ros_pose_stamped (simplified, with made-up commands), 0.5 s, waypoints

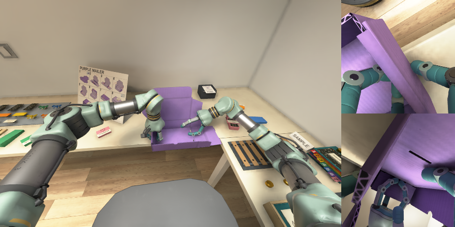R 533 -149 47, 4 82 -57, -100 5 0, 74, tips 0 -45 147, 39 22 146, -38 22 146. L 501 18 17, 0 1 -100, 3 100 1, 17, tips 0 28 145, 8 -6 141, -9 -6 141. Base. Head -7 40. Camera 109 -11 515, 76 -9 -65, -12 -99 0
right_pose: {position: {x: 0.5326, y: -0.1494, z: 0.0467}, orientation: {x: -0.611, y: 0.642, z: 0.321, w: 0.334}}
right_gripper: {position: 0.0739}
right_thumb: {thumb_x: 0.0000, thumb_y: -0.0455, thumb_z: 0.1466}
right_index: {index_x: 0.0390, index_y: 0.0224, index_z: 0.1463}
right_middle: {middle_x: -0.0385, middle_y: 0.0223, middle_z: 0.1465}
left_pose: {position: {x: 0.5009, y: 0.0182, z: 0.0169}, orientation: {x: -0.016, y: -1.000, z: -0.003, w: 0.001}}
left_gripper: {position: 0.0167}
left_thumb: {thumb_x: 0.0000, thumb_y: 0.0280, thumb_z: 0.1453}
left_index: {index_x: 0.0084, index_y: -0.0061, index_z: 0.1408}
left_middle: {middle_x: -0.0089, middle_y: -0.0060, middle_z: 0.1409}
base: {forward: 0.0000, left: 0.0000, turn_left: 0.000}
head: {pan: -0.122, tilt: 0.700}

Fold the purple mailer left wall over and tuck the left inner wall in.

right_pose: {position: {x: 0.5311, y: -0.1471, z: 0.0359}, orientation: {x: -0.612, y: 0.642, z: 0.319, w: 0.334}}
right_gripper: {position: 0.0938}
right_thumb: {thumb_x: 0.0000, thumb_y: -0.0417, thumb_z: 0.1463}
right_index: {index_x: 0.0720, index_y: 0.0314, index_z: 0.1433}
right_middle: {middle_x: -0.0392, middle_y: 0.0229, middle_z: 0.1465}
left_pose: {position: {x: 0.5010, y: 0.0183, z: 0.0148}, orientation: {x: -0.018, y: -1.000, z: -0.001, w: 0.000}}
left_gripper: {position: 0.0085}
left_thumb: {thumb_x: 0.0000, thumb_y: -0.0028, thumb_z: 0.1289}
left_index: {index_x: -0.0150, index_y: 0.0084, index_z: 0.1195}
left_middle: {middle_x: 0.0153, middle_y: 0.0091, middle_z: 0.1187}
base: {forward: 0.0000, left: -0.0001, turn_left: 0.000}
